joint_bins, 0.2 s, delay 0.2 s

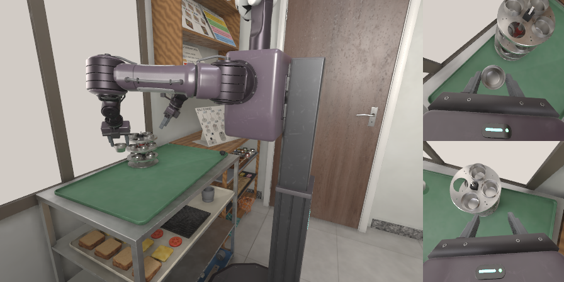R joints 100 47 -104 95 -54 -8 -65, 631 -172 216, 49 20 -85, 38 -92 0, 64. L joints 94 37 -103 79 -48 7 -92, 655 111 177, 35 -39 -85, -74 -67 0, 55. Torso joints 758. Base. Camera -169 769 464, 45 -85 -27, -88 -47 1

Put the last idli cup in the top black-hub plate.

128 128 128 128 128 128 128 149 133 85 115 71 124 174 93 113 128 128 128 128
